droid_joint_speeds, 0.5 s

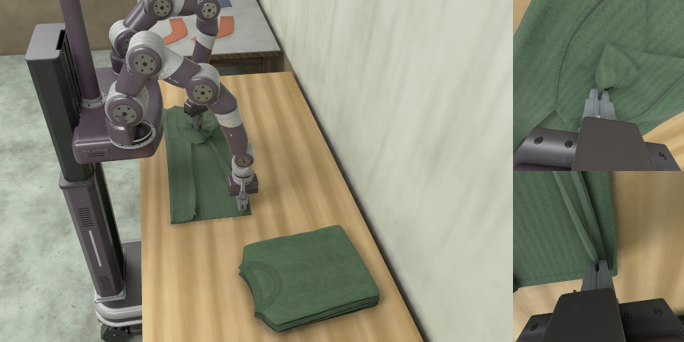R joints 7 26 84 53 0 17 -97, 379 -227 828, 0 0 -100, 100 0 0, 5. L joints 13 45 43 108 -1 -16 110, 281 238 831, -1 -1 -100, 85 53 -1, 5. Torso joints 820. Base. Camera 168 -1293 1955, 17 73 -67, 98 -20 4

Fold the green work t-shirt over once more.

[0.00, 0.01, 0.01, 0.00, 0.00, -0.01, 0.00, 0.81, -0.02, 0.01, 0.02, 0.00, 0.04, -0.05, -0.01, 0.81, 0.000, 0.000, 0.000, 0.000]
